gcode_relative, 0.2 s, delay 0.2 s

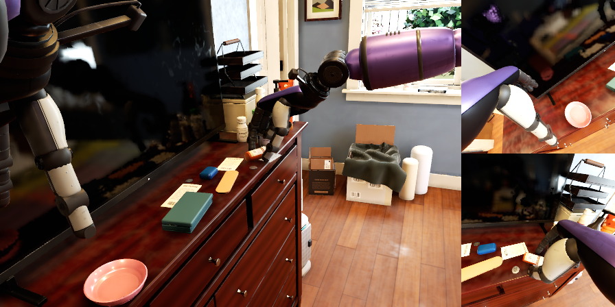R 699 -825 31, 28 33 -90, 82 -56 5, 32, tips 26 41 218, 26 122 219, 11 77 131, -17 71 115, -37 68 104. L 738 -110 209, 0 0 -100, -100 0 0, 168, tips 26 19 216, 37 -182 218, 7 -183 219, -22 -184 213, -49 -181 180. Camera 263 145 452, 45 -81 -37, -89 -46 -8

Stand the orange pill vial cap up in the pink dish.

T1 G91 G1 X-0.8 Y-0.1 Z0.0 A0.0 B0.0 C0.0 S12.6
T1 M100 (thumb) 0.0 8.0 0.0
T1 M100 (index) 0.0 -8.0 0.0
T2 G91 G1 X-0.1 Y0.0 Z0.0
